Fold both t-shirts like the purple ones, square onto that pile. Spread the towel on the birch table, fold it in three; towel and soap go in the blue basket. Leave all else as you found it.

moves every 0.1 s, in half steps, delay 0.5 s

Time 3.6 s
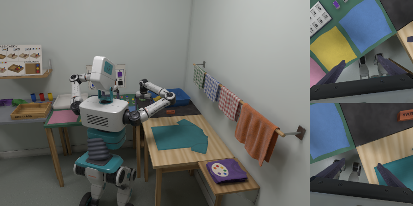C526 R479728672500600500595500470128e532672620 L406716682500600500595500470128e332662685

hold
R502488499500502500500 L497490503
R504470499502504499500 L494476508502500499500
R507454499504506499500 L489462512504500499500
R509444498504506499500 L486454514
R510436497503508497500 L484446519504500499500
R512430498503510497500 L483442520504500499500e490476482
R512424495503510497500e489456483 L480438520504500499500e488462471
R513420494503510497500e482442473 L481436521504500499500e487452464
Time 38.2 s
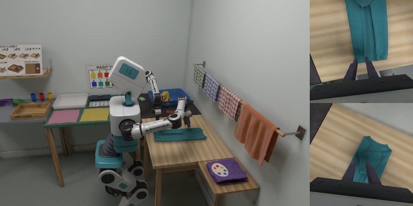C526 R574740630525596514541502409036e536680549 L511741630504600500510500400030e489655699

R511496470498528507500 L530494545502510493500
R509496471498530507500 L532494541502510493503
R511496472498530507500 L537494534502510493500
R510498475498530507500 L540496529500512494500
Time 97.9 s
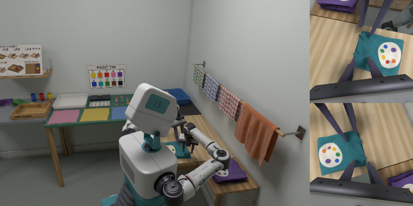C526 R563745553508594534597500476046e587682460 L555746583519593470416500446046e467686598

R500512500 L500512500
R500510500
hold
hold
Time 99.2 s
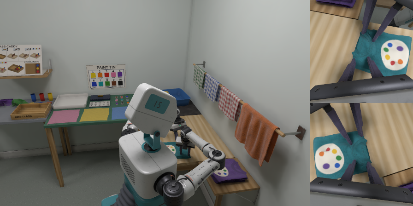C526 R559754557509593535597500476040e583687465 L556754583519593470416500446046e468689598

L498506501
R497506500499500498490 L497506500502500499495
R494506500499500498490 L496506498
R493508501498500501490 L496506498500500500495
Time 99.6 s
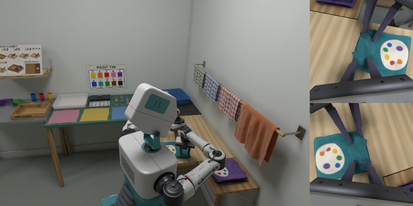C526 R559754557509593535597500476040e584687465 L556754583519593470416500446040e468689598

R496508501498500501496 L495506497
R493508501498500501490 L494506500500500500495
R493506501 L493506498
R493508501500500500491 L495506497500500500495
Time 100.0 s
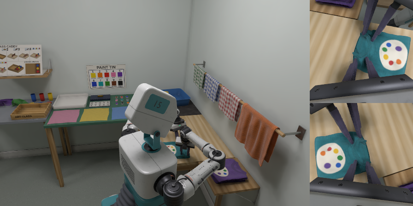C526 R559754557509593535597500476031e583687465 L556754583519593470416500446032e468689598

R493508501 L493506498
R493506501498500501496 L493506498501500502495
R493508501
R493508501498500501495 L493508498498500501496
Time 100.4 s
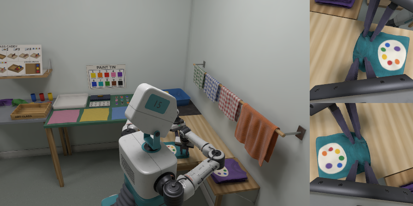C526 R558754558509593535597500476025e583687466 L555754582520593470415500447022e467689598

R493508501 L492506497
R493508501498498501496 L492506497500500500496
R493508501
R493508501 L493508498
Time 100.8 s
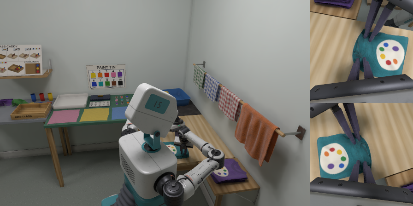C526 R557754558509593535597500476014e582687466 L554754582520593470415501447014e466689598

R494508500 L493508498500500503500
hold
hold
hold
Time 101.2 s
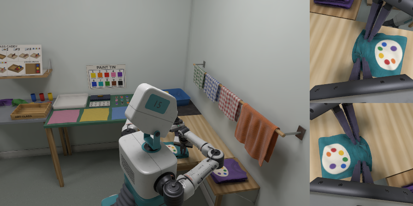C526 R556754558509593535597500476007e582687466 L553754581520593470416501446009e465689598

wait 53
R496498498 L497496500
R496486498 L494486500
R496476498 L496476501
R497470500 L497468500
R497470500 L497470500e499484498
